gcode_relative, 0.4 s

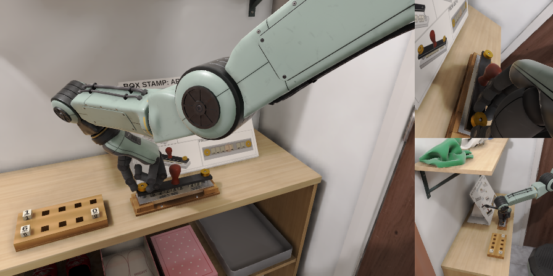R 478 409 67, 0 3 -100, 14 -99 -2, 19, tips 18 36 148, 31 74 150, 8 73 149, -13 51 71. Camera -139 291 508, 89 -6 -45, -6 -100 3

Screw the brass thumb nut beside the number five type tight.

G91 G1 X0.1 Y-0.1 Z0.7 A-0.1 B0.0 C6.0 S21.6
M100 (thumb) -2.4 -8.0 1.6
M100 (index) 0.9 4.5 0.9
M100 (middle) 0.1 1.7 1.0
M100 (ring) 0.0 -0.6 1.2
